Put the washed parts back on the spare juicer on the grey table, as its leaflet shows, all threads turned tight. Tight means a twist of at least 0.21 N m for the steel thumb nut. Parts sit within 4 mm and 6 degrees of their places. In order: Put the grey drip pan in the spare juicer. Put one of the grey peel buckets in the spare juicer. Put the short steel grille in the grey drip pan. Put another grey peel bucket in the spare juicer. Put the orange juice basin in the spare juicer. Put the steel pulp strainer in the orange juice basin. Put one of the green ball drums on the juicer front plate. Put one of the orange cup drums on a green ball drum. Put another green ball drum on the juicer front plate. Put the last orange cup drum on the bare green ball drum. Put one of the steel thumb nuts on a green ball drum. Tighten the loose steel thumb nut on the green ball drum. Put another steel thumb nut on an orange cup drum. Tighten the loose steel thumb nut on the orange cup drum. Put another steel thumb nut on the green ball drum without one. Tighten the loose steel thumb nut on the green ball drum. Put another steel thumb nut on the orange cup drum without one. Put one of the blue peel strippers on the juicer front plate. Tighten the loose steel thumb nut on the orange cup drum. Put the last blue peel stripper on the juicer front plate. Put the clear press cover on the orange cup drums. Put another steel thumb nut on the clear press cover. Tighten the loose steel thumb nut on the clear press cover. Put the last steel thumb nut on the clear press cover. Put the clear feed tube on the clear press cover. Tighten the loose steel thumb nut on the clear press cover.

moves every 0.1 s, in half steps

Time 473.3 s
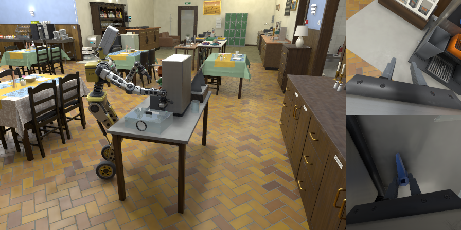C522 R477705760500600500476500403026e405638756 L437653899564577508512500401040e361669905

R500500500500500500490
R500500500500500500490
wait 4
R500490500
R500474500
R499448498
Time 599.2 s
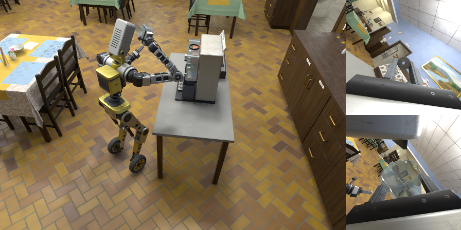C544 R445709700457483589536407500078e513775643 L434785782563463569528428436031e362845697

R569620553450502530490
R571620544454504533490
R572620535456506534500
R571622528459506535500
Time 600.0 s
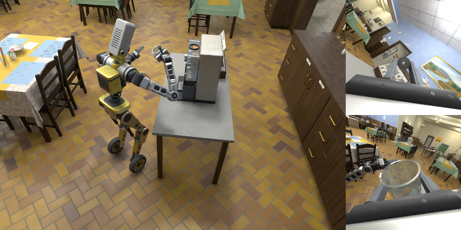C544 R473763712462521590577453544078e506806617 L434785782563463569528428436031e361845697

R526620481467506529500e465542435
R526620479467508529500
R524618480467508529500
R522612481470508525500
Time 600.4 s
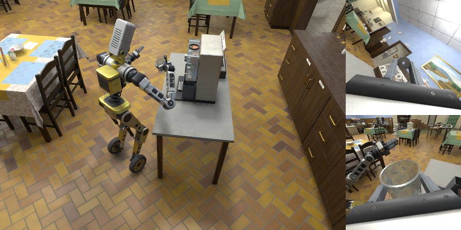C544 R478789708460534585587484547078e498814603 L434785781563463569528429436031e362845697

R519588484475508518500
R513558490484506512500
R506528495492504506500
R501508497
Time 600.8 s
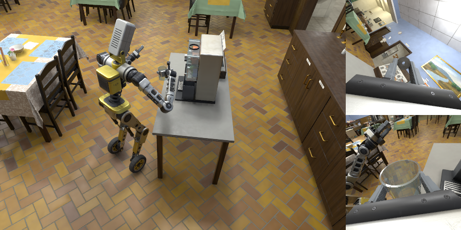C544 R481804706460541582590499545078e494815597 L434785782563463569528428436031e362845697

hold
hold
hold
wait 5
Le494500505
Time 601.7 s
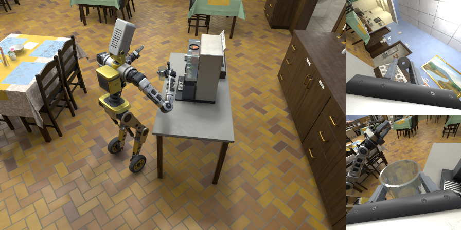C544 R481803705460541582590499544078e494815597 L434785782563463569528428436031e362845697

hold
hold
hold
B502500495
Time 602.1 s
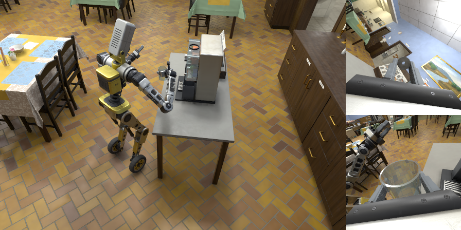C544 R481803705460541582590499544078e494815597 L434785782563463569528428436031e361845697

B509500481
B519499463
R502500499 L504500500 B525499451
L504500500 B525499451
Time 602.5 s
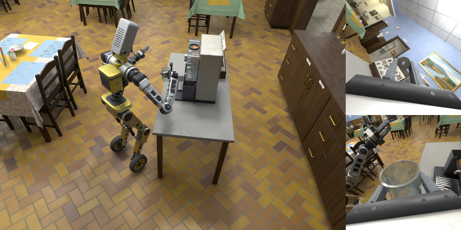C544 R491803701468541586594499535078e493815592 L452785782569463562522428434031e370845705

B520499461
B511500478
hold
R496498502 L496498500
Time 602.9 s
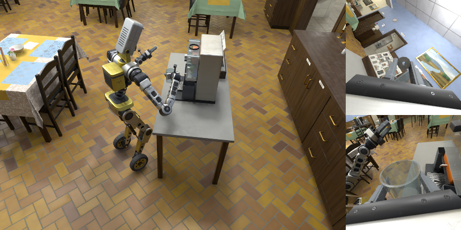C544 R499803697475541588596499528078e492815589 L466785781574463557517428432031e379845710

hold
hold
hold
L502498499
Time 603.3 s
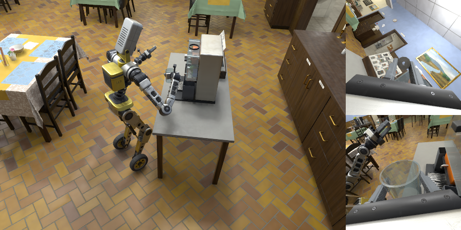C544 R498803698475541588596499528078e492815589 L465785781574463557517428432031e378845710

L519492498504504503500
L540484496509508505500
L567474493515514508500
L590466489520520510500
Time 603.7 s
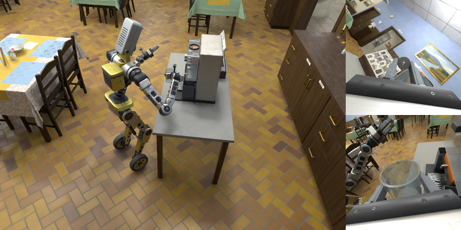C544 R498803698475541588596499528078e492815589 L474781780578463550515434427031e382844719

L600460488523522511500
L603460489523524511500
L602460487525524510500
L602460487524522509500
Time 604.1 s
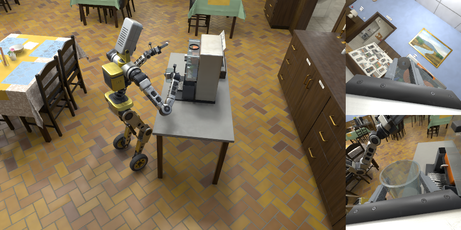C544 R498803698475541588596499528078e492815589 L496773777588462529506449414031e392836744

L602460487524522509500
L600462486524524509500
L592466490520520506500
L584474491518514505500
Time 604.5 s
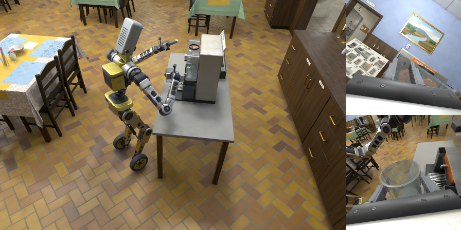C544 R498803698475541588596499528078e492815589 L518765775593463508494464407031e403817764

L572484493512510503500
L559492494
L543498493
L528498493
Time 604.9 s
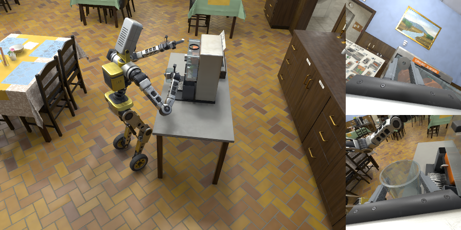C544 R498803698475541588596499528078e492815589 L531762773593464502490469405031e412806767

L513498498
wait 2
L499500498
hold
L502500499
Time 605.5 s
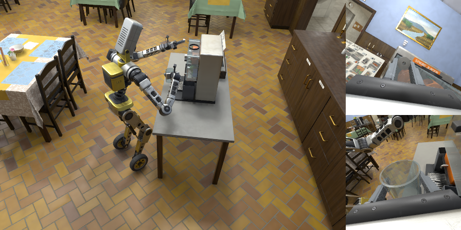C544 R498803698475541588596499528078e492815589 L533762773593464502490469405031e413805767

L504500498
L505500497
L508500498501500502500
L508500498
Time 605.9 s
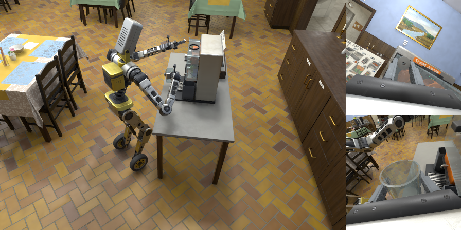C544 R498803698475541588596499528078e492815589 L534763773594465502491469405031e414804767

L508498498500502500500
L510498498
L513500498
L514500498
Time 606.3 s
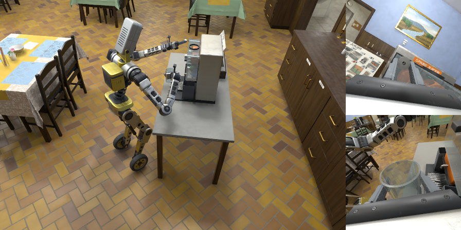C544 R498803698475541588596499528078e492815589 L537763772594465501490469405031e416803766

L513498498
L513498498
L513500498
L510500498
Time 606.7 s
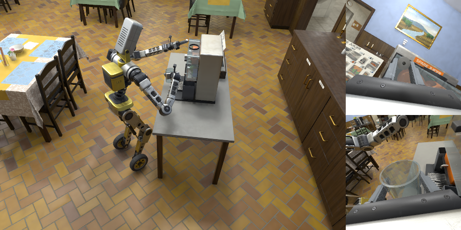C544 R498803698475541588596499528078e492815589 L540762772594465501490469405031e419801766

L508500498
hold
hold
hold
L502498499536500496500
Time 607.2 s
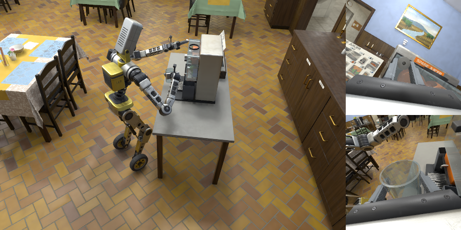C544 R498803698475541588596499528078e492815589 L540763772594465501490469405031e419800765

L502498499574500494500
L502498499597498490500
L502498499601498490500
L502498499589498491500
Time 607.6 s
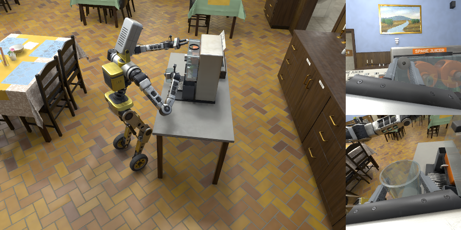C544 R498803698475541588596499528078e492815589 L540763772591466477490535407031e419786771

L502498499569500492500
L502498499538500495500
hold
L502500499502500499500
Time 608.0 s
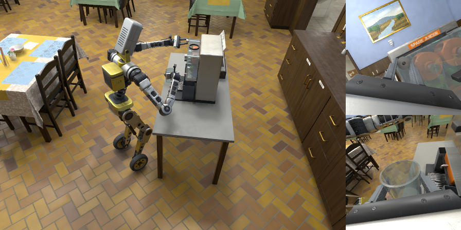C544 R498803698475541588596499528078e492815589 L540762772590472467491563423031e421781771

hold
hold
L504498498501486517511
L503498496503472534500
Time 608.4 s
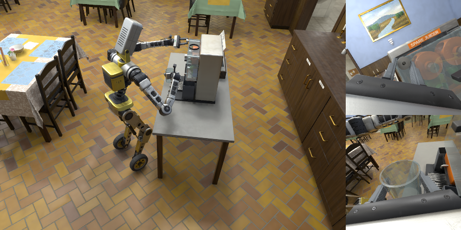C544 R498803698475541588596499528078e492815589 L541762772593477470491564423042e420779772

L498500496504468540500
L495502503493472537500
L496502506459484526500
L500502504424494516500
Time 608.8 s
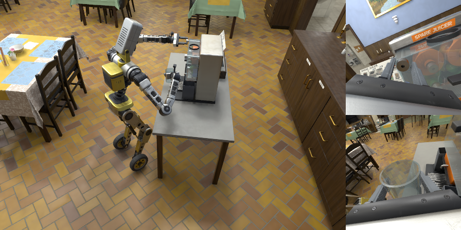C544 R498803697475541588596499528078e492815589 L540762772599499489491552415042e413763777

L501502502404500512500
L499498498397502511500
L499498498392500511500
L499500498392500511500
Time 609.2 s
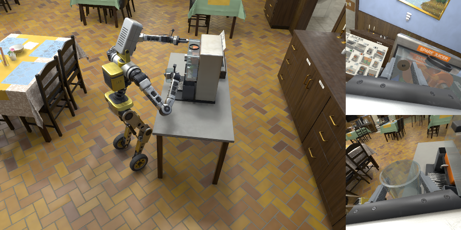C544 R498803698475541588596499528078e492815589 L540762772599500490490476403042e413761776

L500500500392500511500
L500500500392500511500
L500500500393500513500
L500500500400500512500
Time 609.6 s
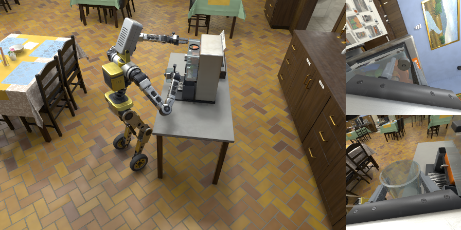C544 R498803698475541588596499528078e492815589 L540763772599500489495412452042e413758776

L500498500416500509500e501490497
L500502500436500506460
L500500500468500502460
L500502500492500502469
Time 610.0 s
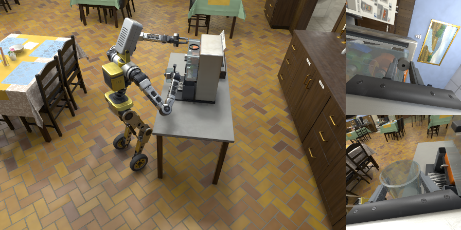C544 R498803698475541588596499528078e492815589 L540762772599500489499400498030e414757776

L500502500
L500502500513500498500
L500502500545500497500
L500502500578500492500
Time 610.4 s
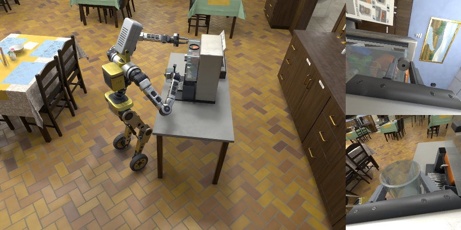C544 R498803698475541588596499528078e492815589 L540762772599500489498401484030e414758776

L500502500599500489500
L500502500608500489500
L500502500610500490500
L500502500609500488500
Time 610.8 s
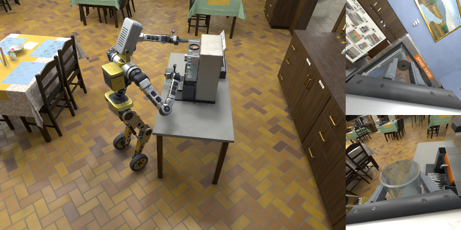C544 R498803698475541588596499528078e492815589 L540762772599500489491443419030e414760776

L500500500609500488500
L500500500612500489500
L500500500611500487500
L500500500609500488500
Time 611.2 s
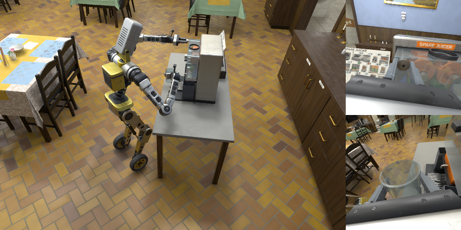C544 R498803698475541588596499528078e492815589 L540762772599500489489524403030e414762776

L500500500609498488500
L500500500609500488500
L500500500609500488500
L500500500609498488500
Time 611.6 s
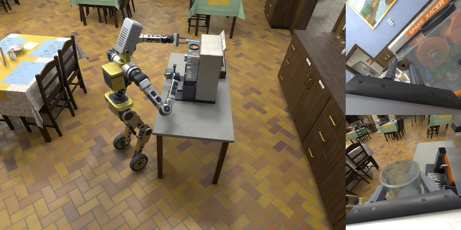C544 R498803698475541588596499528078e492815589 L540762772599500489495588454030e414764777

L500500500609500488500
L499500498609500488500
L499500498611500487500
L501502497611500487500
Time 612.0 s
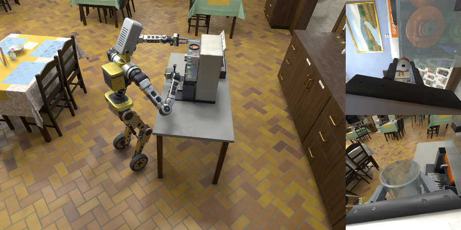C544 R498803698475541588596499528078e492815589 L540762772599500489504593536030e414765777

L501502497609500488500
L499502498609500488500
L500502500609500488500
L500502500609500488500
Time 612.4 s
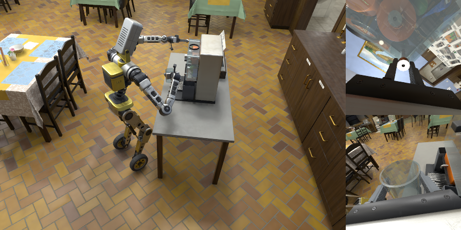C544 R498803698475541588596499528078e492815589 L540762772599500489510535593030e414767777

L502502499609500488500
L502502499603500489500
L500502500586500490500
L500502500565500493500
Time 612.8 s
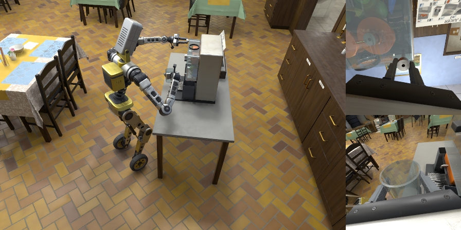C544 R498803698475541588596499528078e492815589 L540762772599500489510460591030e414771777

L500502500534500497500
hold
hold
L500502500498500501512
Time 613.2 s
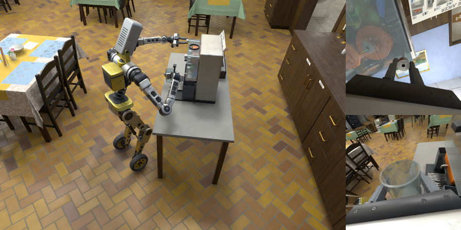C544 R498803698475541588596499528078e492815589 L540762772599500489509446584030e414772776

hold
hold
hold
L500498500489500501500
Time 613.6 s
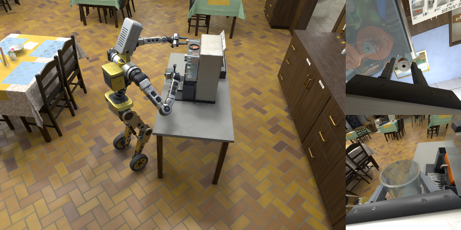C544 R498803698475541588596499528078e492815589 L541763772599500489509447584042e414772776

L500498500456500505500
L500498500424500507500
L500498500405500510500
L500500500395500512500
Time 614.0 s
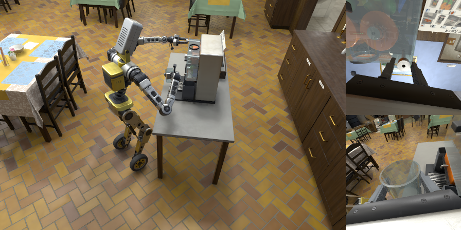C544 R498803698475541588596499528078e492815589 L541762772599500489511495599042e414770777

L501500502393500513500
L500500500392500511500
L500500500392500511500
L500500500393500513500
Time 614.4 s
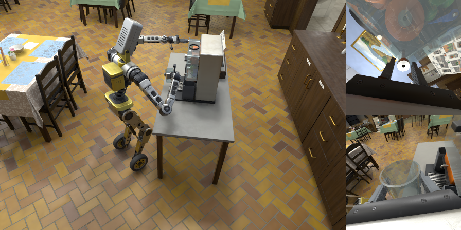C544 R498803698475541588596499528078e492815589 L541762772599499489508570571042e414767777

L500500500393500513500
L500500500393500513500
L500502500393500513500
L500500500392500511500
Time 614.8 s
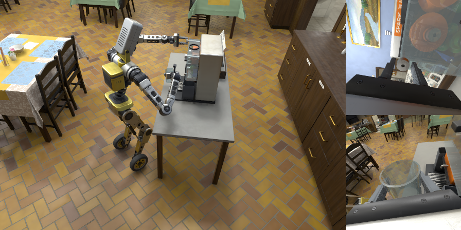C544 R498803698475541588596499528078e492815589 L541762772599500489499600496042e414764777

L499500498392500511500
L500500500393500513500
L500498500393500513500
L500500500392500511500
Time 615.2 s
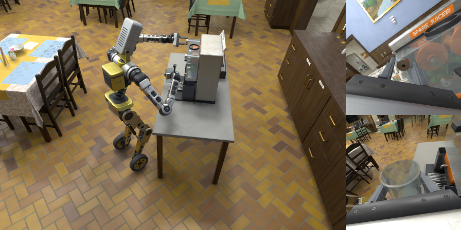C544 R498803698475541588596499528078e492815589 L541762772599500489492565424042e414763776

L500500500392500511500
L500500500393500513500
L500500500395500512500
L500500500394500510500
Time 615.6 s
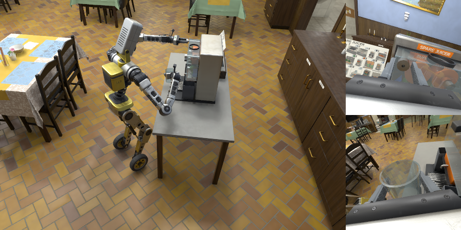C544 R498803698475541588596499528078e492815589 L541762772599500489490488401042e414761776

L500500500392500511500
L499500498397500511500
L499500498416500509500
L500500500439500507460
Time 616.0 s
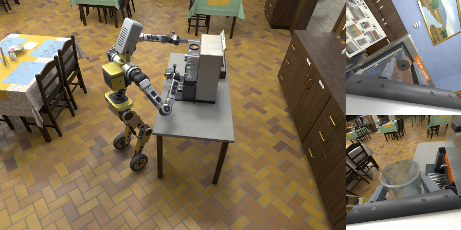C544 R498803698475541588596499528078e492815589 L541762772599500490493423437042e414760776

L501500502469500504460
L500500500492500502463
hold
L500500500513500498500
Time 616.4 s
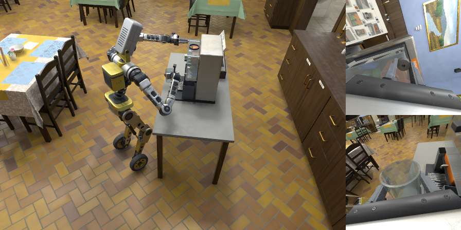C544 R498803698475541588596499528078e492815589 L541762772599500490494414449030e414759776

L500500500545500497500
L500500500578500492500
L500500500599500489500
L500500500608500489500
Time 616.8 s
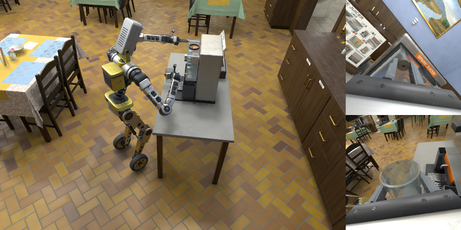C544 R498803698475541588596499528078e492815589 L541762772599500490491452413030e414761776

L500500500609500488500
L500500500609500488500
L500500500609500488500
L500500500609500488500
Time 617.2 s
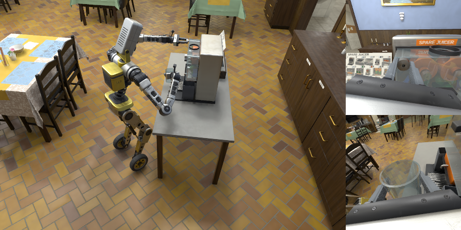C544 R498803698475541588596499528078e492815589 L541762772599499489490534406030e414763776

L500500500609500488500
L499500498609500488500
L499500498609500488500
L499500498609500488500
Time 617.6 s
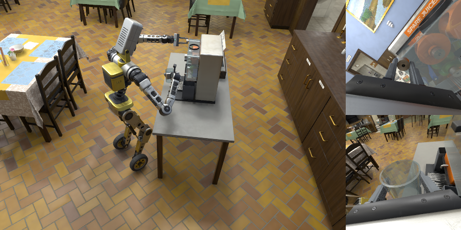C544 R498803698475541588596499528078e492815589 L541762772599500489496593463030e414764776

L499500498609500488500
L499500498609498488500
L499502498609498488500
L499502498609500488500
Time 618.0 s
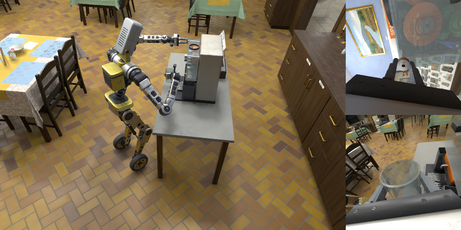C544 R498803698475541588596499528078e492815589 L541762772599500489505589545030e414765777

L499502498609500488500
L499502498609500488500
L499502498609500488500
L499502498609500488500
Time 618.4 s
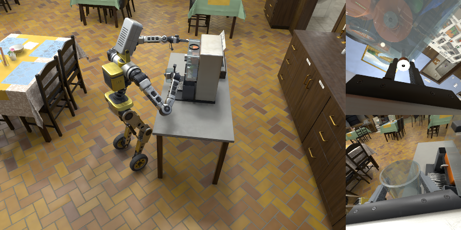C544 R498803698475541588596499528078e492815589 L541762772599500489511525596030e414768777

L499502498609500488500
L500502500611500487500
L500502500611500487500
L500502500603500489500
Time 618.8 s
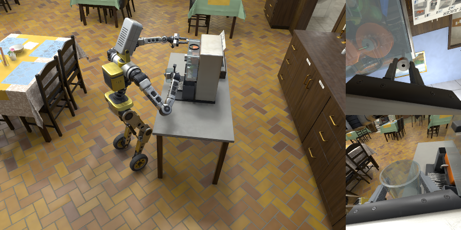C544 R498803698475541588596499528078e492815589 L541762772599500489509444582030e415773776

L500502500586500490500
L500502500565500493500
L500502500533500495500
hold
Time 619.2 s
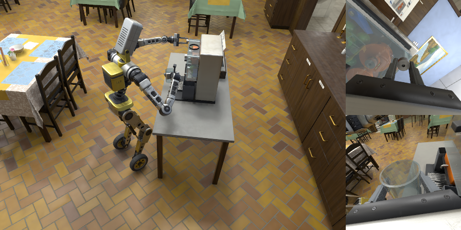C544 R498803698475541588596499528078e492815589 L541762772599500489505411546030e415776776

L500502500500500500500
hold
L500502500498500501512
hold
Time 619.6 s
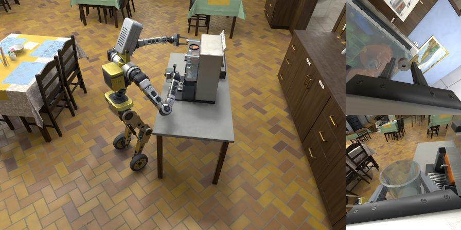C544 R498803698475541588596499528078e492815589 L541763772599501489506411545042e415776776

hold
hold
L500496500489500501500
L500498500458500504500
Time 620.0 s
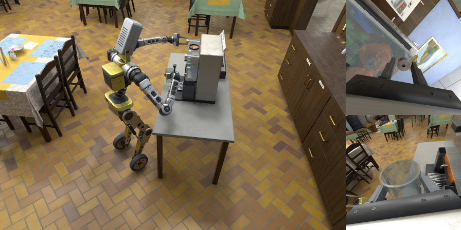C544 R498803698475541588596499528078e492815589 L541762772599500489506415552042e415775776

L500500500424498507500
L500500500403498510500
L498498501397500511500
L499500503393500513500
